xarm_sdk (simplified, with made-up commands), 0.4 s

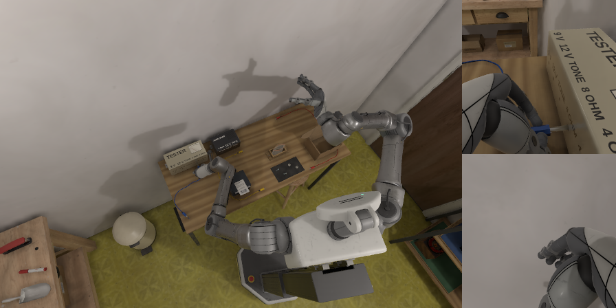R 595 21 735, 55 83 12, 83 -55 -5, 104, tips 9 -10 133, 25 112 135, 7 113 135, -11 113 131. L 605 463 35, 53 8 -84, 44 -88 20, 1, tips 18 -39 121, 19 -63 124, 7 -49 67, -11 -47 59. Base. Camera -22 416 1521, 42 -10 -90, -16 -99 4
right.set_servo_cartesian([594.6, 21.1, 735.1, -22.9, -82.5, -100.7])
right.set_gripper_position(850)
right.move_thumb(8.8, -10.0, 133.1)
right.move_index(24.9, 112.2, 134.9)
right.move_middle(6.5, 112.7, 135.3)
right.move_ring(-11.4, 113.1, 131.3)
left.set_servo_cartesian([604.6, 463.1, 34.9, 166.9, -30.2, 33.3])
left.set_gripper_position(9)
left.move_thumb(17.8, -38.7, 121.4)
left.move_index(18.6, -63.4, 123.8)
left.move_middle(6.7, -48.5, 66.7)
left.move_ring(-10.7, -47.0, 59.2)
base.move(0.0, 0.0, 0.0)

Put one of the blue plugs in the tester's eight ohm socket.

right.set_servo_cartesian([594.7, 21.0, 735.0, -23.5, -82.5, -100.1])
left.set_servo_cartesian([614.4, 466.8, 34.9, 166.9, -30.3, 33.3])
left.set_gripper_position(0)
left.move_thumb(20.7, -48.6, 117.8)
left.move_index(20.4, -53.3, 118.7)
left.move_middle(6.7, -48.6, 66.6)
left.move_ring(-10.7, -47.0, 59.1)
base.move(0.1, 0.0, 0.0)
